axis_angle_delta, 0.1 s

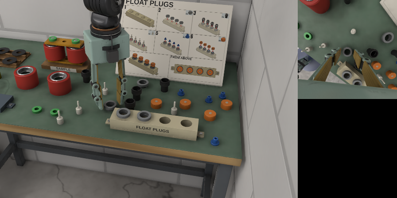R 765 -296 39, 0 0 -100, 58 -82 -1, 57. Base. Camera -65 -571 661, 80 14 -58, 18 -98 2

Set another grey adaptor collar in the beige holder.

position: 0.0 0.0 -0.4; rotation: -0.38 -0.92 0.01 0.2
base: 0.0 0.0 0.0
